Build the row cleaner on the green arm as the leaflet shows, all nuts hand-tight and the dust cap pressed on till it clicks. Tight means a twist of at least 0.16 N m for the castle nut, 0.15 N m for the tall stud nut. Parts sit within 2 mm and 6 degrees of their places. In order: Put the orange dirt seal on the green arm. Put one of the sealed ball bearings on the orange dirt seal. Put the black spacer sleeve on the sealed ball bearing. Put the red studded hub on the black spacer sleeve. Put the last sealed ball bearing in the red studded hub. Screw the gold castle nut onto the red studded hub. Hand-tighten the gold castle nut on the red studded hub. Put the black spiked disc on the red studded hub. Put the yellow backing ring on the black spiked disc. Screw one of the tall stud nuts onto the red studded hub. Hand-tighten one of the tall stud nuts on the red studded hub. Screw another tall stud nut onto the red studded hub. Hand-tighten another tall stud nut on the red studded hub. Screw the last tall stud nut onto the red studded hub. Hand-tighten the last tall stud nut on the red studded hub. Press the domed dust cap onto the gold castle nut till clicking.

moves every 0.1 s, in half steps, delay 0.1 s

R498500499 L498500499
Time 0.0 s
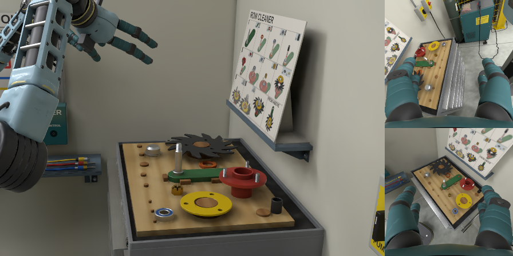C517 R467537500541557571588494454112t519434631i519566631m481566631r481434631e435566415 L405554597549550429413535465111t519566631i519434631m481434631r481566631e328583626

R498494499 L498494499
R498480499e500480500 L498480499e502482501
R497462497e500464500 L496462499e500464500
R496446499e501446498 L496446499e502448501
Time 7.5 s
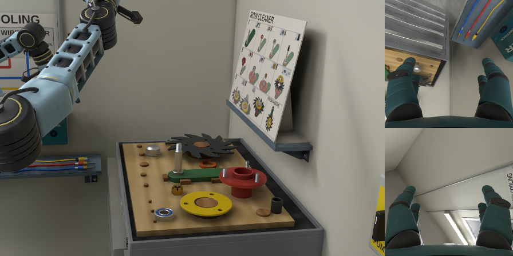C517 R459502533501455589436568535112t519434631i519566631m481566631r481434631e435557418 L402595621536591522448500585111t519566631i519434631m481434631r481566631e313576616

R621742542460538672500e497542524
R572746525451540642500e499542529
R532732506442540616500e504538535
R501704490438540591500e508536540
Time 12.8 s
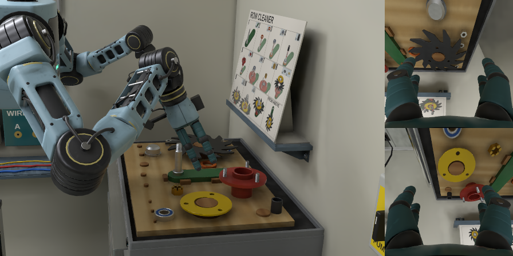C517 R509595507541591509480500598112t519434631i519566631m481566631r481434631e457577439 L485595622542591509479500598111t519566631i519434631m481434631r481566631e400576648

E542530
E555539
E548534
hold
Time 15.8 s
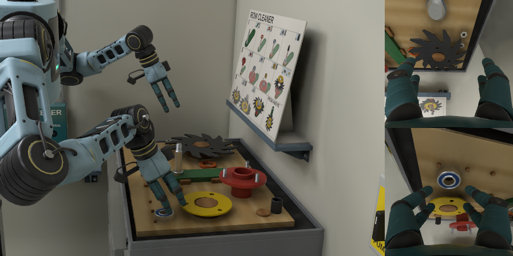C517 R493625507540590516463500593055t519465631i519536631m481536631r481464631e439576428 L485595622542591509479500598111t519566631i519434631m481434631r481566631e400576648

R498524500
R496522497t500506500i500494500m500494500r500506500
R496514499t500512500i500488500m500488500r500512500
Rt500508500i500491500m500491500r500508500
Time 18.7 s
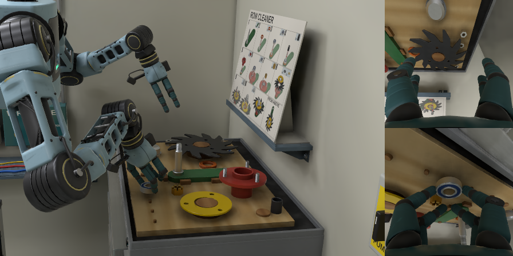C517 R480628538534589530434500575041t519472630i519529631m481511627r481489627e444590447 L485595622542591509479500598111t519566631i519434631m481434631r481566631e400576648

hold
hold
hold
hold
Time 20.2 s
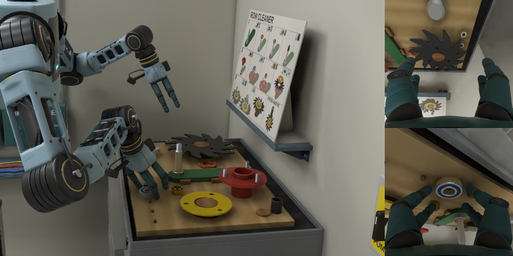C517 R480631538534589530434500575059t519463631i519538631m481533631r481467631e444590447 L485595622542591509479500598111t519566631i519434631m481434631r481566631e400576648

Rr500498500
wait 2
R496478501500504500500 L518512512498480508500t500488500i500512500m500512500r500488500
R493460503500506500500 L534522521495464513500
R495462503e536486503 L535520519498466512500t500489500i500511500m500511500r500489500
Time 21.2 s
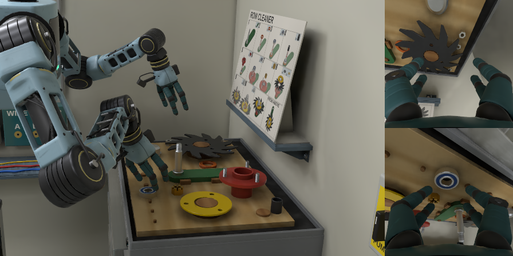C517 R480626539535589529436500577057t519464631i519537631m481536631r481464631e453586447 L491598626533593513463500593081t519548631i519450631m481450631r481550631e408578645

Re580422498 Lt500488500i500511500m500511500r500489500
Re576420505 Lt500488500i500511500m500511500r500489500
Re571418512 Lt500488500i500512500m500512500r500488500
Re566416518 L498498500t500495500i500512500m500512500r500488500
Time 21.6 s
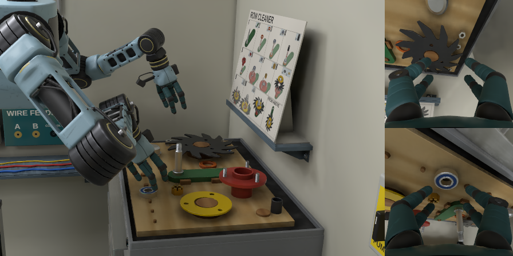C517 R479626539535589529436500577057t519464631i519537631m481536631r481464631e467573447 L490598625534593514463500593054t519534631i519463631m481463631r481537631e407578645

Re562414525 Lt500495500i500506500m500506500r500494500
Re559410532 Lt500496500i500506500m500506500r500494500
R496498499t500504500i500496500m500496500r500504500e553410541 L500500500500496502500t500496499i500505499m500505499r500495499
R483490513494520507500t500512500i500488500m500489500r500512500e546442566 L525516517494472509500t500498500i500503500m500503500r500497500
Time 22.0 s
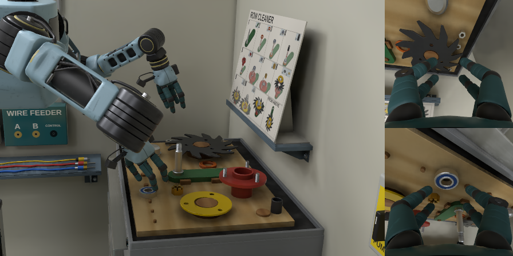C517 R479626539535589529436500577057t519464631i519537631m481536631r481464631e478558451 L490598626534593514463500593038t519527631i519472631m481472631r481528631e407578645

R465480534491546513500i500488500m500489500e535488597 L559538541488438520500
R461474561490574518500t500505499i500492499m500492499r500508499e521530627 L584558556478412528500
R467476583491592525500t500502500i500498500m500498500r500502500e507542644 L595564564474400529500
R491480594494602527500t500506499i500491498m500491498r500508498e496536640 L591566564469398524500
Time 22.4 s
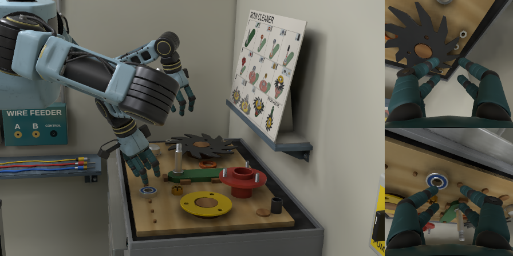C517 R475623543535592518455500589036t519475631i519526631m481526631r481474631e485553466 L498604632519597515437501577032t519524631i519475631m481476631r481525631e419580640

R514482599498606528500t500501501i500498501m500499501r500501501e487526624 L584564560468400518500
R537484599502606529500t500504499i500491498m500491498r500508498 L568554549471412512500
R549488600509606528500t500498501i500502501m500502501r500498501 L552542535476428505500
R558490598513606525500 L533526519485454501500
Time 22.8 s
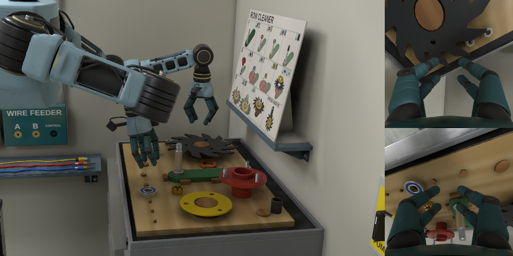C517 R477620561523597496518500598028t519477631i519522631m481522631r481478630e483559489 L514615643500600500404500527032t519524631i519475631m481475631r481525631e439573630

R562492594518606522500 L515512507494476499500
R569494583523606519500
R575496571525606515500
R587500553527604510500m500501500
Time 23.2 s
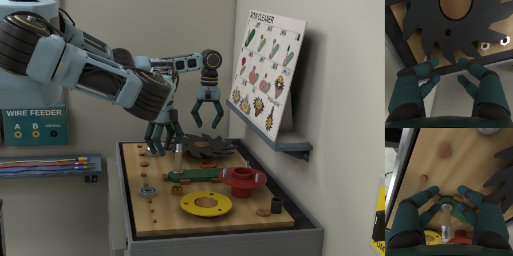C517 R486619576505600494569501573031t519476631i519523631m481523631r481477631e477561504 L518619645499600493400499507032t519524631i519475631m481475631r481525631e445569628

R597502534527600506500
R592502521524586501500e498490510
R575502511521568498500
R550500504513542495500
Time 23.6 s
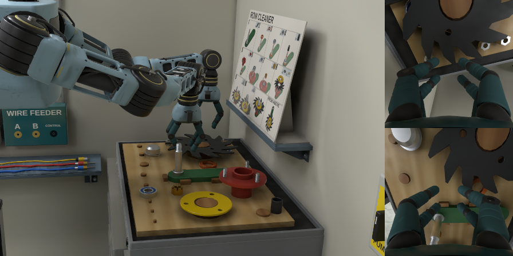C517 R500619586497600508598502518032t519476631i519524631m481524631r481476631e474560510 L518619646500600493400500507032t519524631i519475631m481475631r481525631e444569628

hold
R509498496503506495500
hold
hold
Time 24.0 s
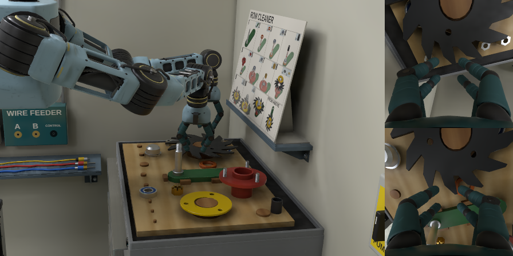C517 R508619588501599515600500493032t519476631i519524631m481524631r481476631e475560510 L518619646500600493400500507032t519524631i519475631m481475631r481525631e444569628

hold
hold
L497498495
R499498496 L497498493
hold
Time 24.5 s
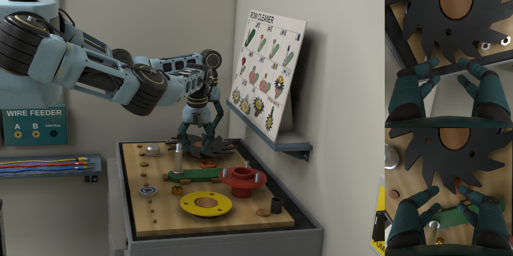C517 R509619588502599515600500493032t519476631i519524631m481524631r481476631e475560510 L518619645500600493400500507032t519524631i519475631m481475631r481525631e444569628

hold
R497498495
hold
hold
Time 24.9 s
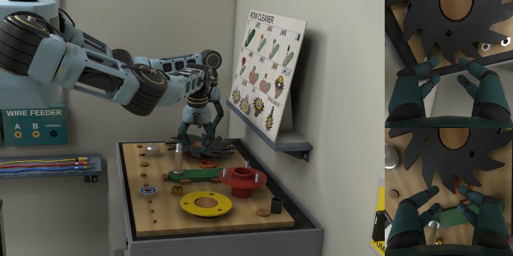C517 R509619588502599515600500493032t519476631i519524631m481524631r481476631e475560509 L518619645499600493400500507032t519524631i519475631m481475631r481525631e444569628

R496508497 L496506497
R498520500502500502500 L496516497
R498532502 L496530497
R498538502 L498536498
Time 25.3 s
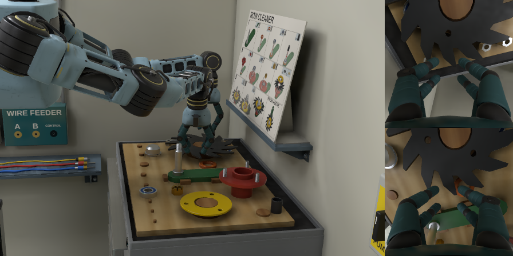C517 R509621588501599516600500493032t519476631i519524631m481524631r481476631e475560510 L518621645499600493400500507032t519524631i519475631m481475631r481525631e444569627

R498536500 L498536498
R496530497 L498528498
R497522495 L496520497
R497514495 L496514497
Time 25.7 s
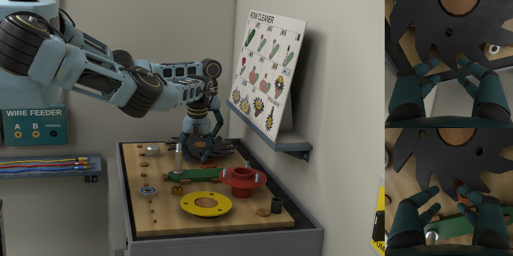C517 R509627589500599516600501493032t519476631i519524631m481524631r481476631e472562512 L518627645499600493400500507032t519524631i519475631m481475631r481525631e445570626

hold
hold
hold
Rt500506500i500493500m500494500r500506500 Lt500494500i500507500m500507500r500493500
Rt500513500i500487500m500488500r500512500 Lt500488500i500513500m500513500r500487500
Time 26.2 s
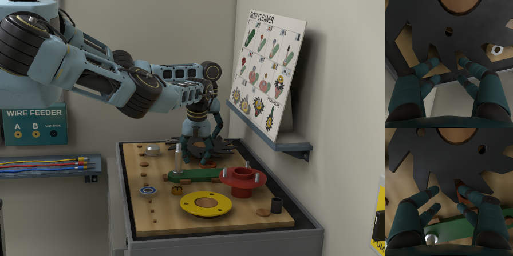C517 R509629588500599516600501493032t519476631i519524631m481524631r481476631e472563513 L518629645499600493400500507032t519524631i519476631m481476631r481524631e445570626

Rm500488500 Lt500488500i500513500m500513500r500487500
Rt500503498i500493497m500495498r500505498 Lt500498498i500504498m500504498r500496498
R499500496t500511494i500479490m500485492r500514493 Lt500490494i500517491m500513493r500487493
Rt500519489i500467480m500476484r500524485 Lt500482490i500530483m500522486r500478486
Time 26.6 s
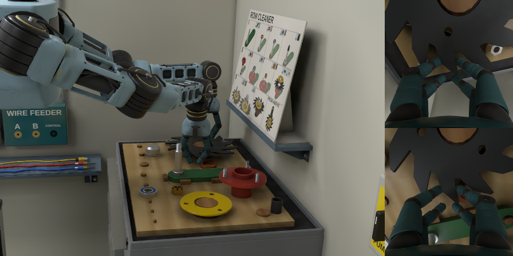C517 R509629588501599516600501493022t519482632i519519632m481513630r481487630e472563513 L518629645500600493400500507022t519519632i519480632m481487631r481513631e445570626

Rt500522489i500465480m500475484r500525485 Lt500478489i500534480m500526483r500474483
Rt500525488i500465479m500479487r500521487 Lt500476489i500535480m500521486r500479486
R497496495500502498500i500465480m500480488 Lm500520487r500480487
Lm500520488r500480488
hold
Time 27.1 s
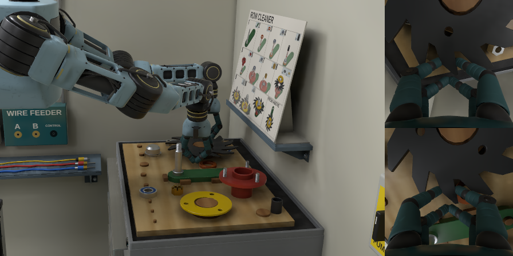C517 R509630589501599516600500493019t518482630i519517631m481505626r481495626e472563513 L519629645499600493400500507018t519517630i519482631m481495626r481505626e445570626

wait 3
L495492495
hold
L495492495
hold
hold
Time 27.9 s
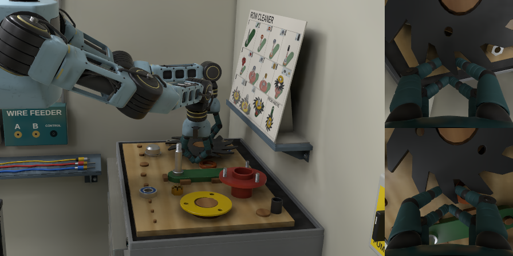C517 R509630588501599516600500493019t518482630i519517631m481505626r481495626e472563512 L518629645499600493400500506018t519517630i519482631m481495626r481505626e445570626

R497490495 L495486495
R497480495 L495478497
R496470497 L495468497
R495462493 L493462494
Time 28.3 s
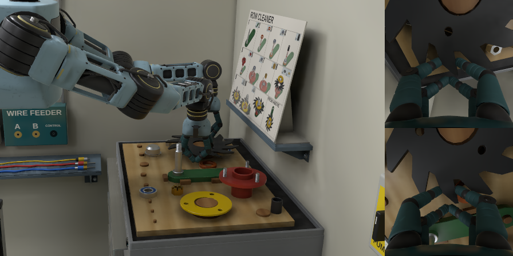C517 R509628588501599516600500493019t518482630i519517631m481505626r481495626e472563512 L519627645500600494400500506019t519517630i519482631m481495626r481505626e444570626

R496448479500496500500 L483446482498496500500
R498436461500488500500 L472436466498490500500t499478490i501536479
R499428434502480500500e541490431 L455428442500482500500
R499424414502474500500t501524489i499464479 L443426421500474500500
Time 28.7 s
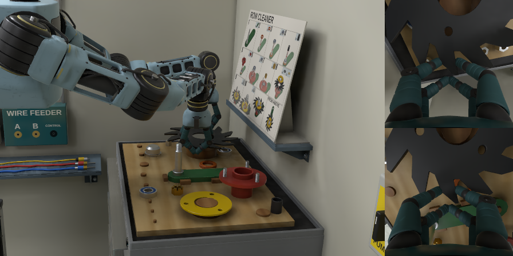C517 R509620585501599516600500497019t518482630i519517631m481505626r481495626e475562507 L516619642500600493400501502019t519517630i519482631m481495626r481505626e442572628

R500424400500468500500 L434424405500468502500e459538500
R503422396500466502500 L429422398498466502500e459512532
R503424396500464502500 L427424395498466502500e461482561
R504426399500464502500i499464479 L426428391497464504500e470462567
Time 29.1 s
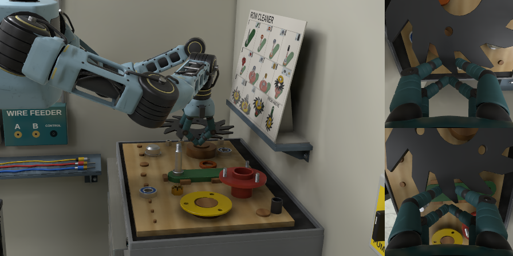C517 R509609571498599516599499514019t518482630i519517631m481505626r481495626e482561490 L507607628503600494401502485019t519517630i519482631m481495626r481505626e433580629

R507436395500464502500i499464479 L428440383495464503500e488460551
R515446389500464502500i499464479 L434448374495464503500e504466529
R520462384500464502500i499464479 L442462364495464503500e520468514
R524474380498464500500i499464479 L452474357495464503500e535466501
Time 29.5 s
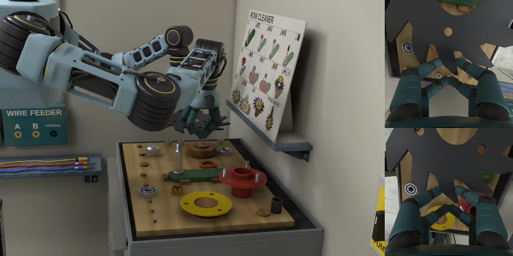C517 R511597551494599515592500539019t518482630i519517631m481505626r481495626e484557474 L494596606504600495408502461019t519517630i519482631m481495626r481505626e429574638

R526486381498464500500i499464479 L457486352496464501500e547462491
R528492383500464500500i499464479 L459492353496464501500e559460479
R529498386500464502500i499464479 L461496351496464501500e570454467
R533502388500464502500i499464479 L465500350496464501500e577450452
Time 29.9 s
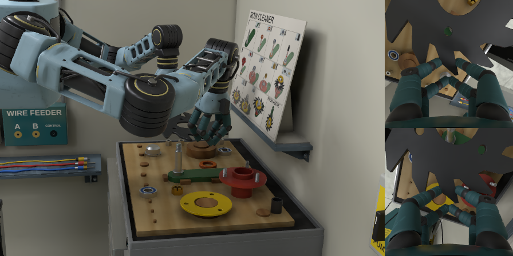C517 R516595530491599513581499559019t518482630i519517631m481505626r481495626e482555460 L487594580505600496419501441019t519517630i519482631m481495626r481505626e437568637

R538510392500464500500i499464479 L474510350496464501500e580444439
R544520395500464500500i499464479 L481520351496464501500e578452420
R549532402498464500500i499464479 L491532355498464500500e565480401
R553542409498466500500i499464478 L499540357498464500500e550504386
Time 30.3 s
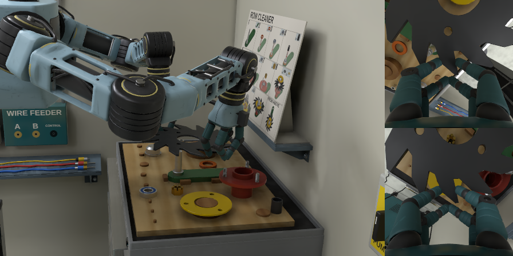C517 R523598511488599511566500576019t518482630i519517631m481505626r481495626e479554449 L483597554505600496435500424019t519517630i519482631m481495626r481505626e451559627

R556548414498466500500i499464478 L504546360496466499500e533520378
R555554419500468498500i499464478 L507552365496466497500e521520378
R547560432500470498500i499464478 L506560381496470497500t500478491i501536478e508522389
R536564446498476498500i499464478 L504564403496476497500e498520408
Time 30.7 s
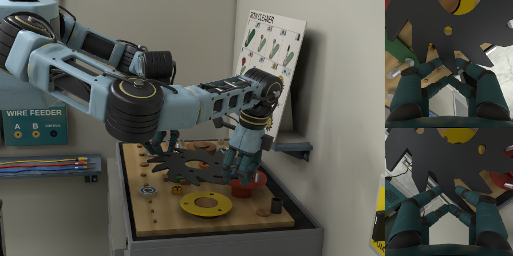C517 R533608496485599508548500588019t519482630i519517631m481505626r481495626e478554448 L485606529505600498452500412019t519517630i519482631m481495626r481505626e458561605

R521562468498486498500i499464478 L500564441496486497500
R509554487i499464478 L497558475
R500546500i499464478 L495548495e486528491
R497536504i499464478 L494538501
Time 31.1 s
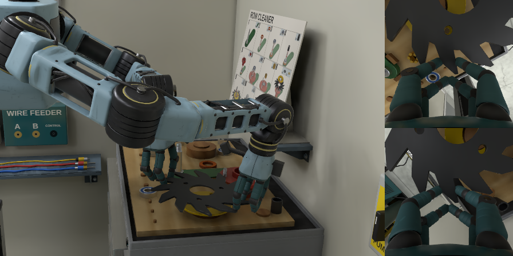C517 R537620490485599507539500592019t519482630i519517631m481505626r481495626e478557450 L486618519505600498461500408018t520517630i519482631m481495626r481505626e457565592

R497532504i499464478 L495534503i501536478
R499528504i499464478 L497532504i501536478
R506524511i499464478 L502526511i501536478
R511516518i499464478 L507520518i502536478
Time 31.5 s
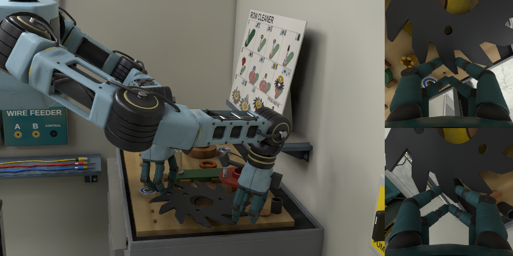C517 R537627490485599506539500592019t519482630i519517631m481505626r481495626e478559452 L487625519505600497461500408018t520517630i519482631m481495626r481505626e455569592

R512510523i499464478 L508514520i502536478
R510508520i499464478 L506512520i502536478
Ri499464478 L502506513i502536478
Ri499464478 L499502506i502536478
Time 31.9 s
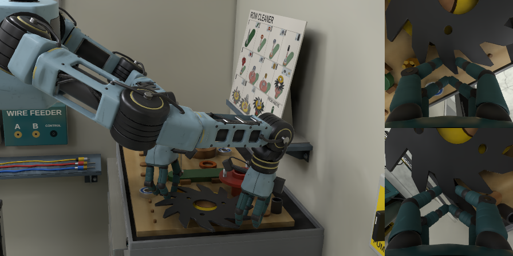C517 R539630493485599506539500592019t519482630i519517631m481505626r481495626e479561457 L489628522506600497461500408018t520517630i519482631m481495626r481505626e455570594

R498494502i499464478 Li502536478
R498494502500502500500i499464478 Li502536478
Ri499464478 Li502536478
Ri499464478 Li502536478
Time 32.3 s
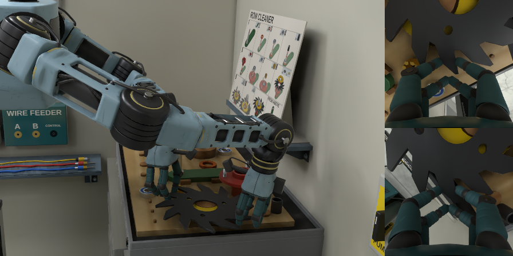C517 R540631494485599507539500592019t519482630i519517631m481505626r481495626e480561457 L489629522506600497461500408018t520517631i519482631m481495626r481505626e455570594

R496494501500500500500i499464478 L497494504500500500500i502536478
Ri499464478 Li502536478
Rt500524490i499464478 Li503536478
Ri499464478 L496496501i503536478
R497496504t500520492i499468483m500483490r500518490 L496500501t499481492i502531483m500518490r500482490
Rt500509497i499486494m500493496r500508496 Lt499492497i501514494m500508496r500492496
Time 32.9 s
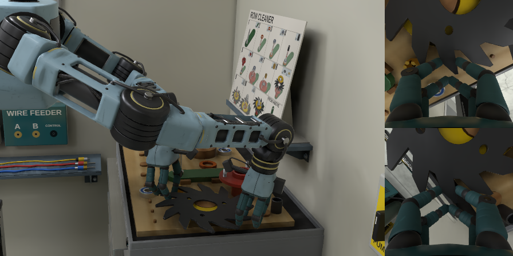C517 R540631494485599507539500592019t519482630i519517631m481505626r481495626e480561457 L489628522505600498461500408018t520517631i519483631m481495626r481505626e455570594

Rt500499500i500501500m500501500r500499500 Lt500501500i500499500m500499500r500501500
Rt500497500i500503500m500504500r500496500 Lt500503500i500497500m500496500r500504500
Rt500495500i500504500m500505500r500494500 Lt500504500i500496500m500494500r500506500
Rt500494500i500505500m500512502r500489502 Lt500506500i500494500m500488502r500512502
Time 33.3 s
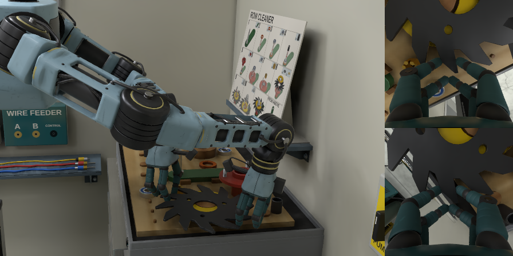C517 R540630494485599507539500592023t518480631i519520631m481507626r481493627e480561458 L489629522505600497461500408023t520520631i519480631m481493627r481507627e455570594

Rt500495500m500513504r500487503 Lt499505500i500496500m500487503r500513503
Rt500499500m500512504r500489504 Lt499502500i500498500m500488503r500512503
Ri500501500m500508503r500492503 Lm500492502
R496498501 Lm500496502r500504502
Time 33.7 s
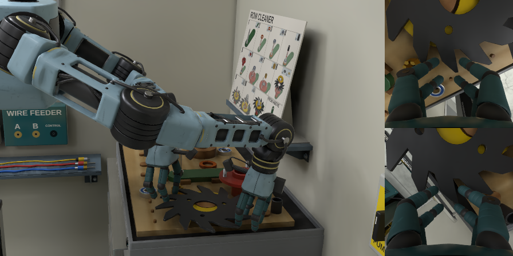C517 R540630494485599507539500592033t518475631i519524631m481517629r481482629e480561458 L489629522506600497461500408033t519525631i519476631m481482629r481518629e455570594

Lm500498501r500502501
hold
Rm500501500r500499500
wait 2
Lr500501500
hold
R495498505 L499502506
R494498507500502500500
hold
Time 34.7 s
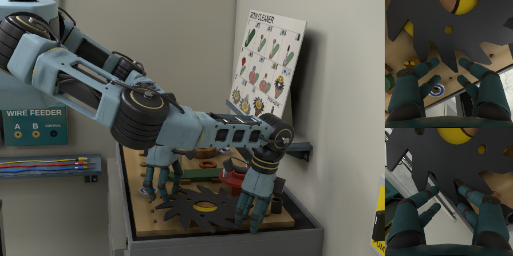C517 R540631494485599507539500592032t518476631i519524631m481524631r481476631e480561458 L489629522506600497461500408032t519525631i519476631m481477631r481524631e455570594

hold
hold
hold
R495476503498498498500 L496476507500504500500
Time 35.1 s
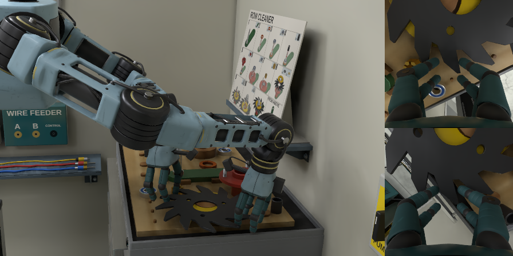C517 R540631494485599507540500592031t518476631i519523631m481524631r481476631e480561458 L489629523506600497461500408032t519525631i519476631m481477631r481524631e455570594

R493452507497496495500t500494500i500508500m500507500r500494500 L495452515500512500500t500506500i500494500m500493500r500507500
R475432513495484485500t500488500i500516500m500512500r500488500 L496432538504530503500t500513500i500488500m500487500r500512500
R450422523491472474500i500512500 L497426565507550507500t500511500
R422412533488456459500m500508500 L501416594512576513500
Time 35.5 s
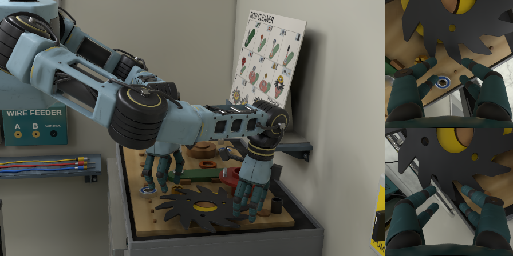C517 R538623496490599504535500594048t518468631i519532631m481531631r481470631e479559454 L489621527505600498451500413047t519533631i519469631m481469631r481531631e456568597

R400406541488444447500i500502500 L501408616515596515500
R389404545492438441500 L503412633520610514500e509432584
R389410543497440444500 L502422639522614513500e504416589
R405424534501450453500 L503442644525616509500e493414593
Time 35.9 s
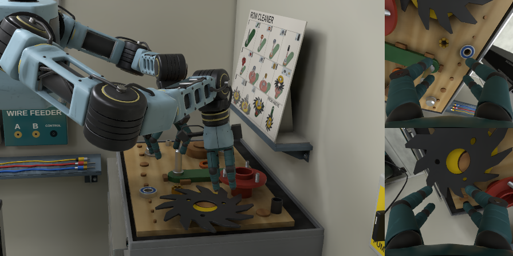C517 R524608501519598499507500600056t518464631i519536631m481536631r481465631e472555438 L489607544499600504415501447056t519536631i519464631m481464631r481536631e458559611

R427444526503462466500 L503460647525614505500e478424596
R458468516502476480500 L502476651526614501500
L501486653525614497500
L497490653524614493500
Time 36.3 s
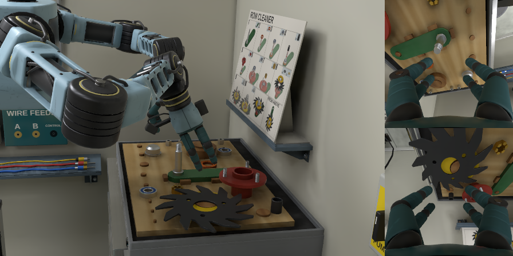C517 R511597506542590508481500598056t518464631i519536631m481536631r481464631e465551430 L490599573507598519403502523056t519536631i519464631m481464631r481536631e454546629

L494494650522614490500
L490494647521614486500
L488494640518610483500
L488492620514594482500
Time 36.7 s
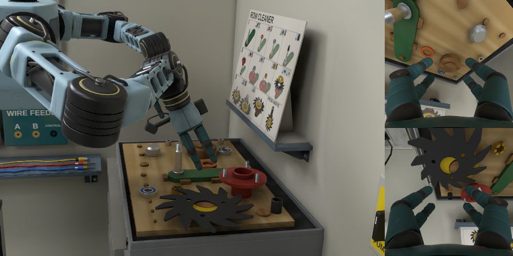C517 R511597507542591508480500598056t518464631i519536631m481536631r481464631e465551429 L491598599529594519441502581056t519536631i519464631m481464631r481536631e436540650

R496498499 L489494596509574486500
L492496558506546491500
hold
hold
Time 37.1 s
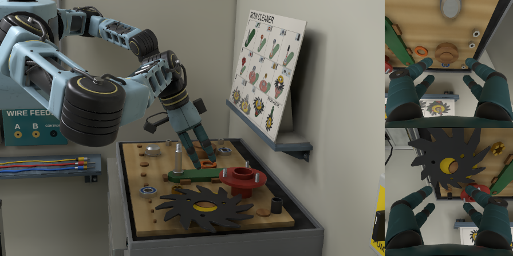C517 R511596507542591508480500598056t518464631i519536631m481536631r481464631e465551429 L489597614542591508478501598056t519536631i519464631m481464631r481536631e411538661

hold
hold
hold
hold
